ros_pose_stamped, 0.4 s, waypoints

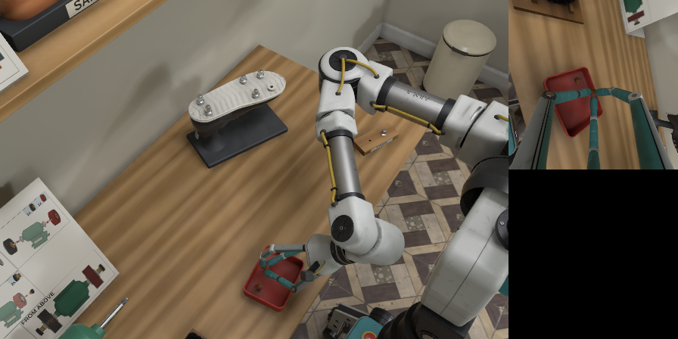R 357 141 60, 60 28 -75, 71 -63 33, 9, tips 0 -11 199, 9 7 199, -8 6 199. Base. Camera 113 537 1071, 35 -47 -81, -78 -63 3
pose: {position: {x: 0.3565, y: 0.1409, z: 0.0595}, orientation: {x: 0.828, y: 0.432, z: 0.356, w: 0.015}}
gripper: {position: 0.0091}
thumb: {thumb_x: 0.0000, thumb_y: -0.0110, thumb_z: 0.1992}
index: {index_x: 0.0091, index_y: 0.0070, index_z: 0.1989}
middle: {middle_x: -0.0082, middle_y: 0.0063, middle_z: 0.1991}
base: {forward: 0.0000, left: 0.0000, turn_left: 0.000}

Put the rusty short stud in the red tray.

pose: {position: {x: 0.3558, y: 0.1409, z: 0.0455}, orientation: {x: 0.830, y: 0.428, z: 0.356, w: 0.016}}
gripper: {position: 0.0000}
thumb: {thumb_x: 0.0000, thumb_y: -0.0045, thumb_z: 0.1972}
index: {index_x: -0.0019, index_y: 0.0020, index_z: 0.1948}
middle: {middle_x: 0.0028, middle_y: 0.0013, middle_z: 0.1952}
